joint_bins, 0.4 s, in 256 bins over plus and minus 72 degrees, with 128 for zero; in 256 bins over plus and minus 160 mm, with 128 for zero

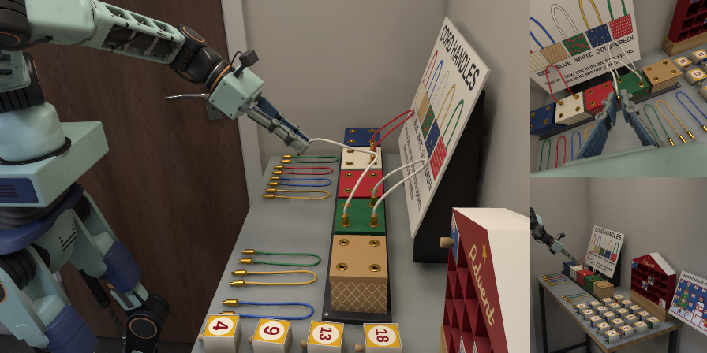R joints 55 62 82 131 53 -66 102, 591 28 218, 75 -9 -66, -13 -99 -1, 10. Torso joints 414. Base. Camera 726 -816 584, -22 86 -45, 98 19 -11

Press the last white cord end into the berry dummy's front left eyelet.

134 153 107 124 51 136 140 0 128 128 128 128
